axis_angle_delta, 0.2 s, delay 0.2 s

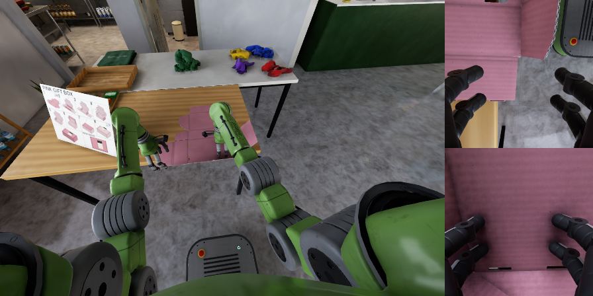R 585 -62 817, 1 0 -100, 100 2 1, 74, tips 18 -46 147, 18 45 146, -18 45 146, -18 -46 146. L 514 228 873, -3 -18 -98, -100 -3 3, 80, tips 18 48 147, 18 -48 147, -18 -48 147, -18 48 147. Base. Camera 103 -8 1470, 59 -7 -80, -12 -99 0

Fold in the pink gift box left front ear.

right position: -0.1 0.0 -1.4; rotation: 0.11 0.97 0.22 0.7; gripper: 7.8; thumb: 0.0 0.0 0.0; index: 0.0 0.3 0.1; middle: 0.0 0.3 0.1; ring: 0.0 0.0 0.2
left position: 0.1 0.2 -0.3; rotation: 0.53 0.84 0.11 0.2; gripper: 8.0; thumb: 0.0 0.0 0.0; index: 0.0 0.0 0.0; middle: 0.0 0.0 0.0; ring: 0.0 0.0 0.1
base: 0.0 0.0 0.0
